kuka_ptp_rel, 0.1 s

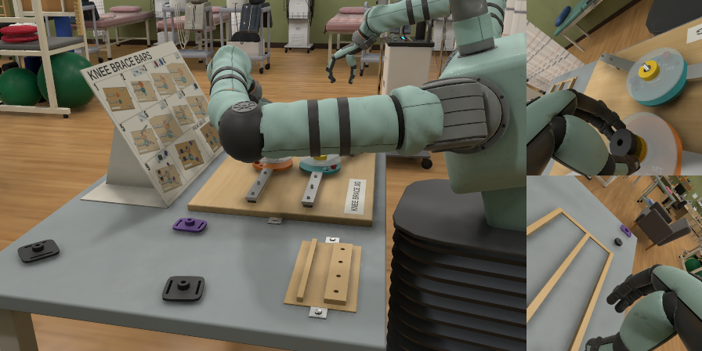R joints 60 125 -53 111 120 -45 24, 493 -481 120, 0 0 -100, 100 0 0, 42, tips 13 12 105, 18 67 105, 3 67 105. L joints 92 47 -57 91 144 -95 -28, 503 32 72, -1 0 -100, 49 87 0, 27, tips 13 -19 105, 20 -60 106, 5 -59 106. Torso joints 118. Base. Camera 72 1031 432, 38 -85 -37, -91 -41 -1

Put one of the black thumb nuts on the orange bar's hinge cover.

R: PTP_REL {A1 0.00, A2 -0.05, A3 -0.05, A4 -0.08, A5 0.04, A6 0.01, A7 -0.09}
R: GRIP(42.3)
L: PTP_REL {A1 -0.35, A2 2.84, A3 -0.78, A4 5.00, A5 -7.64, A6 7.19, A7 9.82}
L: GRIP(33.0)
L: SET_thumb({thumb_x -0.1, thumb_y 1.4, thumb_z 0.0})
L: SET_index({index_x 0.8, index_y -2.3, index_z -0.1})
L: SET_middle({middle_x 0.0, middle_y -1.7, middle_z 0.2})
